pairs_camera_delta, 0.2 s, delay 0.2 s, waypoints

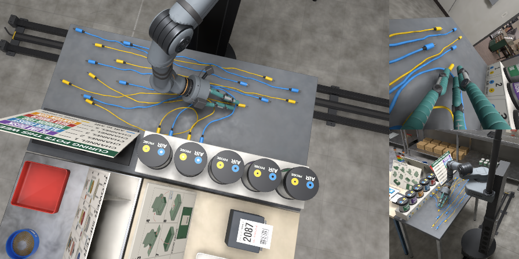R 146 -103 1064, 84 22 49, 52 -10 -85, 24. Base. Camera 1058, 3 -20 -98

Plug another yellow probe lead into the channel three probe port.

position x=+6 y=+0 z=+2 rotation rx=+0.1 ry=+0.1 rz=+0.3 | base forward=+0 left=+0 turn_left=+0.0
